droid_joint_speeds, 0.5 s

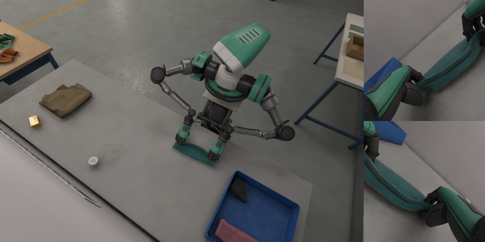R joints 99 43 -123 127 14 -69 106, 464 -81 18, 25 2 -97, 96 10 26, 5, tips 17 40 122, 20 60 125, 4 60 125, -13 56 122, -28 57 110. L joints 50 58 -74 131 8 -69 75, 451 124 19, 24 -2 -97, -97 10 -24, 5, tips 17 -40 122, 21 -60 125, 4 -60 125, -13 -56 122, -27 -57 109. Torso joints 242. Base. Camera 1018 168 1161, -51 -25 -82, -50 86 5

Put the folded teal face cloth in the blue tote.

[0.05, 0.03, 0.04, 0.04, 0.07, -0.01, -0.05, 1.00, 0.000, 0.000, 0.000, 0.000, 0.000, 0.000, 0.000, 0.000, 0.000, 0.000, 0.000, 0.000, 0.000, -0.002, 0.000, 0.03, 0.02, 0.03, 0.05, 0.03, -0.03, -0.02, 1.00, 0.000, 0.000, 0.000, -0.001, 0.002, 0.000, 0.000, 0.002, 0.001, 0.000, 0.000, 0.000, 0.000, 0.000, 0.000, 0.000, 0.000, 0.000, 0.000]
